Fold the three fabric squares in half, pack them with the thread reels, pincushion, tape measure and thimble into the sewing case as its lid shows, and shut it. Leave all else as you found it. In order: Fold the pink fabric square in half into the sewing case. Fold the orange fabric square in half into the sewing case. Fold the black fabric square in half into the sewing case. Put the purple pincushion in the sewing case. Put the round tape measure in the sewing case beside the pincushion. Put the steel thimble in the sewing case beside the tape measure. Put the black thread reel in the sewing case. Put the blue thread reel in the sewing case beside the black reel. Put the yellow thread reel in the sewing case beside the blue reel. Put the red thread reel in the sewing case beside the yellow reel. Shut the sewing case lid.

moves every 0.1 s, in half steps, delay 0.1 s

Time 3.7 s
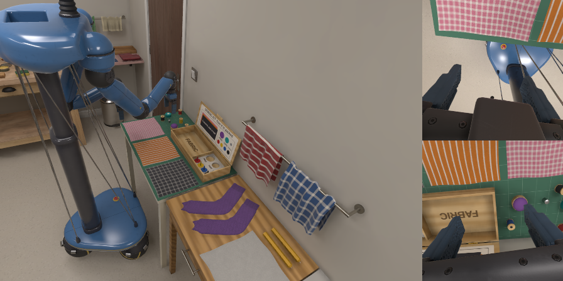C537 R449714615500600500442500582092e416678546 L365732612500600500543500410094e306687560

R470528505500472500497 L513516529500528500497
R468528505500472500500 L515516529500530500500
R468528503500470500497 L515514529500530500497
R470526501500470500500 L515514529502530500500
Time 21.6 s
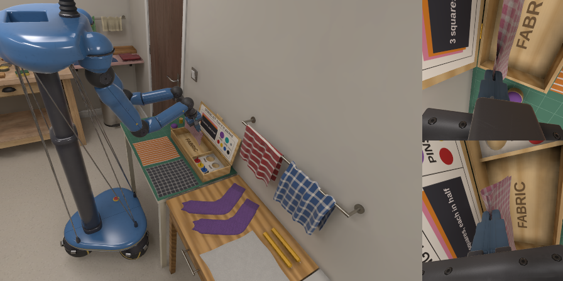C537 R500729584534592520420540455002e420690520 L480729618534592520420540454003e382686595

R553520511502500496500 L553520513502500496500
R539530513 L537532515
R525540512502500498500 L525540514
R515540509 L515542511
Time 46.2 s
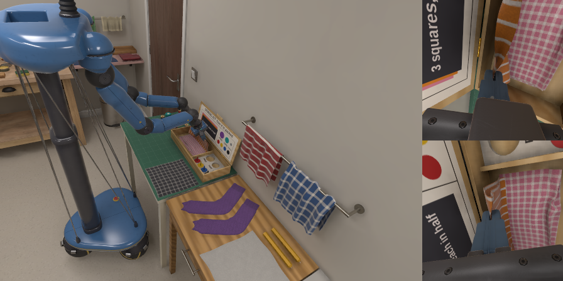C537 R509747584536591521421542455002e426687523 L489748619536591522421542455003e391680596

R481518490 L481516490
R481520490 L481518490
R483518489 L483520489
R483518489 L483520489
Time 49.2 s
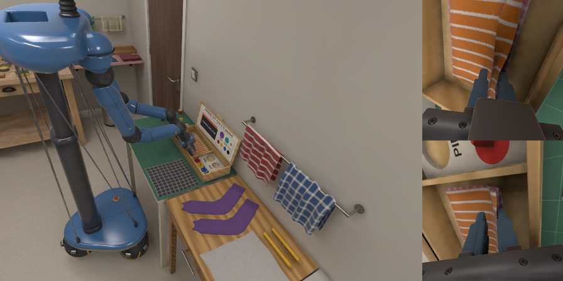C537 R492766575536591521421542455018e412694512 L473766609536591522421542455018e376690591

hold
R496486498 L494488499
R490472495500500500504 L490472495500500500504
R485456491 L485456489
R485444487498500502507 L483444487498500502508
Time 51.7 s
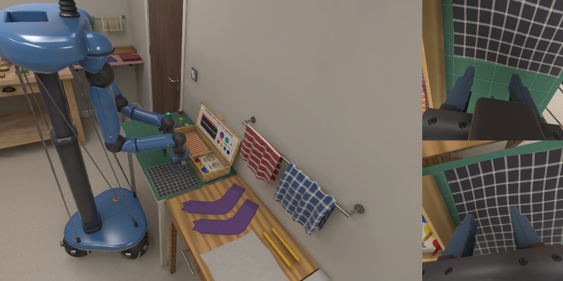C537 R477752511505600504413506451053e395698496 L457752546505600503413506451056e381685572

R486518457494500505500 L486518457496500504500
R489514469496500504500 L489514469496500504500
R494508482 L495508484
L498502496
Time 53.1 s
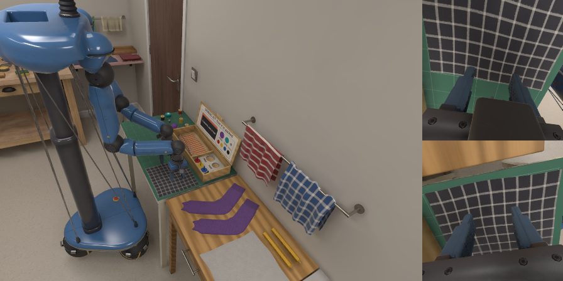C537 R474759500500600500413500451056e394698495 L454759535500600500413500450056e384682567

R500544498 L502544498
R498544498 L500542498
R498534498 L500534498
R498524500 L500524500
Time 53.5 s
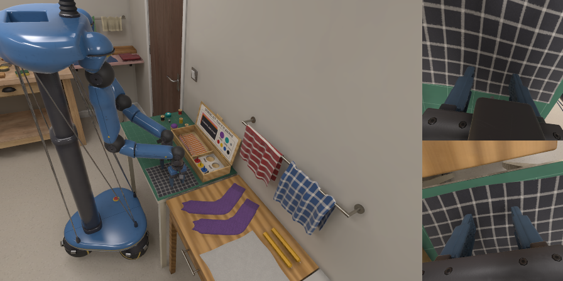C537 R473769500500600500413500451056e395698495 L454769535500600500413500450056e387679565

R500514500 L500514500
R500510500 L498510500
R498508500 L500508500
R500506500 L500506500
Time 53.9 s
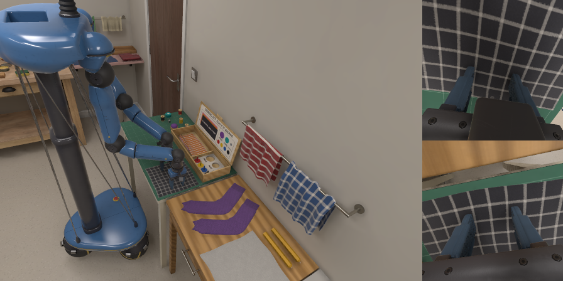C537 R474772500500600500413500451056e395698495 L454773535500600500413500450056e390677564

hold
hold
R500506500500500500490 L500506500500500500490
R498506500500500500490 L500506500500500500490
R498506500500500500490 L500506500500500500490
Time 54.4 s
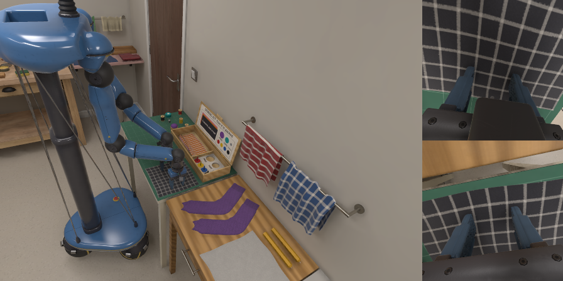C537 R474772500500600500413500451056e396698495 L454773535500600500413500450056e390677564

R500506500500500500497
R500506500500500500503 L500506500500500500493
L500506502500500500503
R500506500500500500492 L500506502500500500495
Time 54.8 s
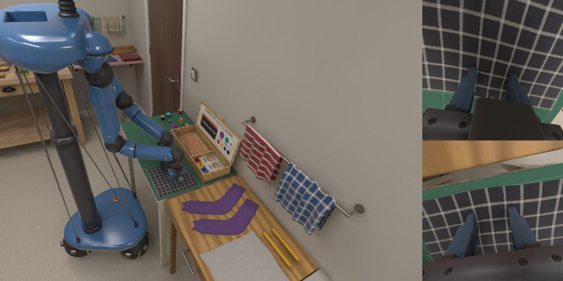C537 R473772500500600500413500451049e395698495 L454773534500600500413500450048e391677564

R500506500500500500490
R500506500500500500490
L500506500500500500492
hold
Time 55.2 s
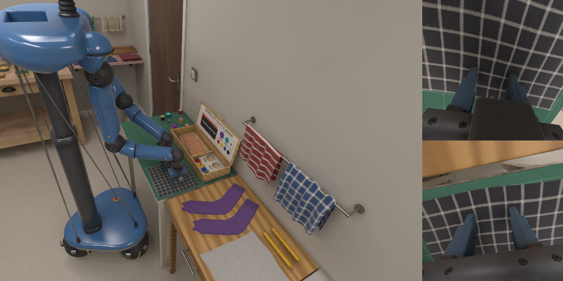C537 R474772500500600500413500451050e395698495 L454773534500600500413500450044e391677564

R500506500500500500503
R500506500500500500496 L500506502500500500493
hold
hold
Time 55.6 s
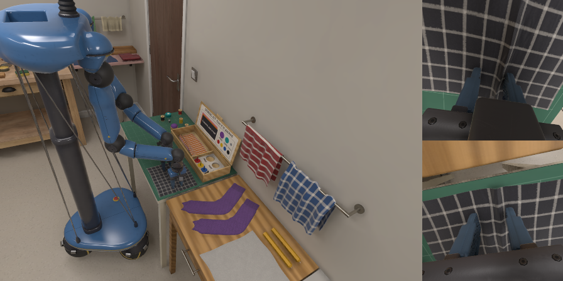C537 R473772500500600500413500451041e395698495 L455773534500600500413500450038e391677564

hold
hold
hold
R500506500500500500490 L500506502500500500492
R500506500500500500490
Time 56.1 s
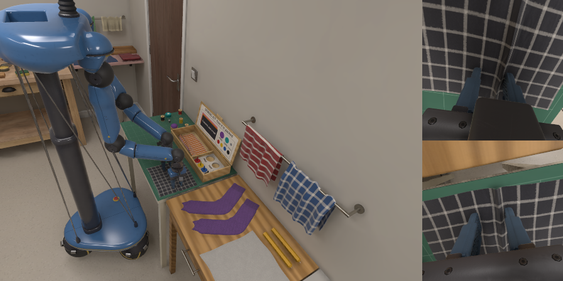C537 R473772500500600500413500451038e395698495 L455773534500600500413500450037e391677564

R502506500500500500503
hold
hold
hold
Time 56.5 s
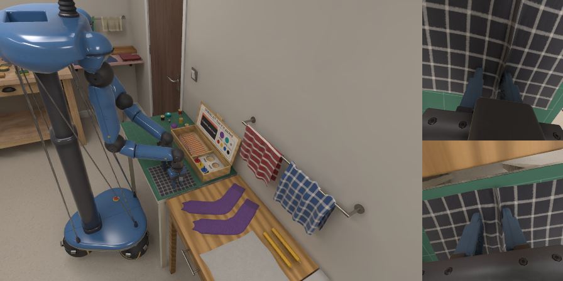C537 R474772500500600500413500450032e396698495 L455773534500600500413500450030e391677564

R500506500500500500491 L498506502502500500494
hold
hold
hold
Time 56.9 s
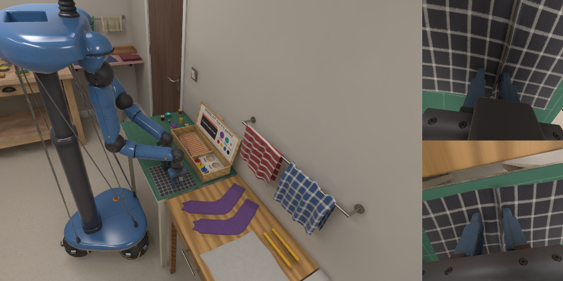C537 R474772500500600500413500451032e395698495 L454773534500600500413500450025e390677564

hold
hold
R500506500500500500494 L500506502500500500493
hold
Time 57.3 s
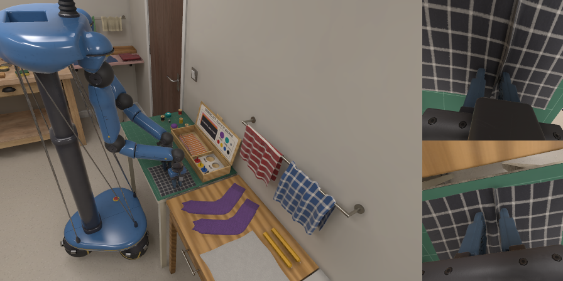C537 R473772500500600500413500450024e395698495 L455773534500600500413500450025e390677564

hold
hold
R500506500500500500492 L500506502500500500492
hold
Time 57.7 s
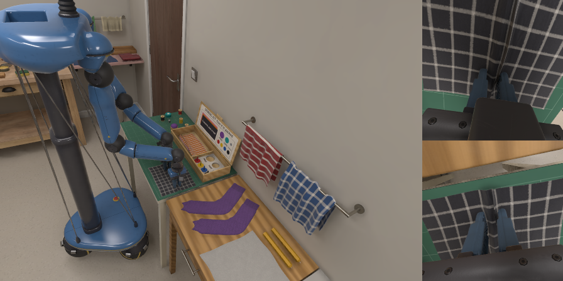C537 R473772500500600500413500450019e395698495 L455773534500600500413500450019e390677564

hold
hold
R502506500500500500494 L498506502500500500494
R502506500500500500494 L498506502500500500494
hold
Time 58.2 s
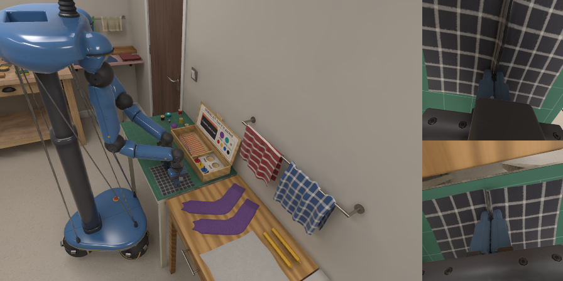C537 R473772500500600500413500450004e395698495 L455773534500600500413500450003e390677564

R500506500
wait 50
R500494500 L500494502
R500482500 L500480502
R500464500500500500495 L500464500
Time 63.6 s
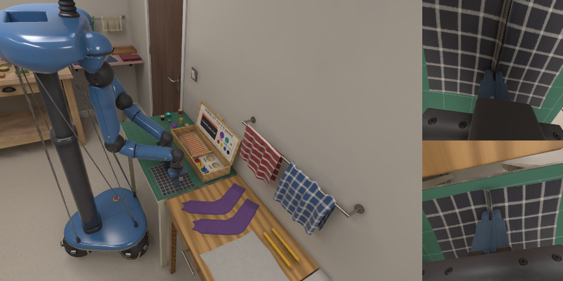C537 R473772500500600500413500450003e395698495 L454772535500600500413500450003e389678565

R500452500 L498454500
R500446500 L498446500
R500444502502500498500 L498444502502500498500
R501442508504500496500 L499442508504500496500
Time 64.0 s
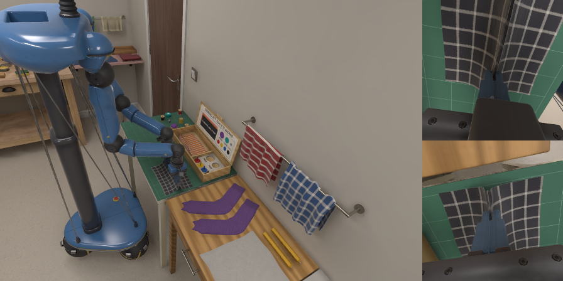C537 R474762500500600500413500450002e394698495 L455762535501600500413500450003e385682567

R501442514503500494500 L501442512506500495500
R500446518503500494500 L500446518505500493500
R498450522503500494500 L498450522503500494500
R499454530505500493500 L497456530503500494500
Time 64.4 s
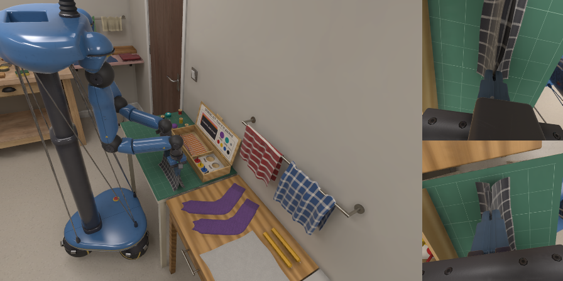C537 R474750502505600502413506450002e391698495 L455750537505600503413506450003e379685569

R499458536505500493500 L497460536503500494500
R498464544504500496500 L498464542504500496500
R499466552504500496500 L498466550506500495500
R501468556503500494500 L501468554505500493500
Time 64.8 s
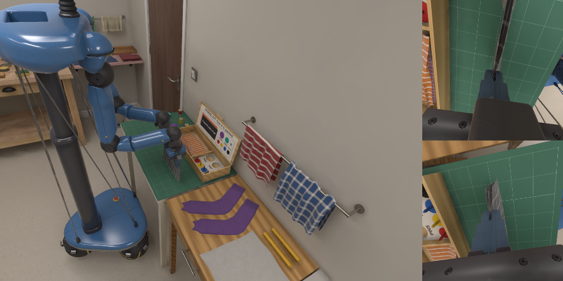C537 R473740510510599505414511451002e390698495 L454740545509599505414511451003e375688573

R501472556503500494500 L501472556503500494500
R501476556505500493500 L501476556503500494500
R505480556505500493500 L501482556504500496500
R507484556503500494500 L505484554503500494500
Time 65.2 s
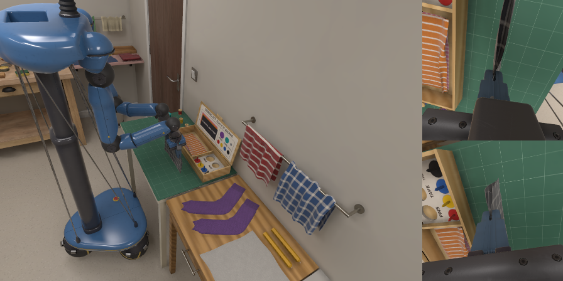C537 R473734523514599508414516451002e392698495 L454734557514599508414516451003e371691577

R507486556503500494500 L509486555505500493500
R509488557505500493500 L511488557505500493500
R511488559505500493500 L511488559503500494500
R513488561505500493500 L511490561503500494500
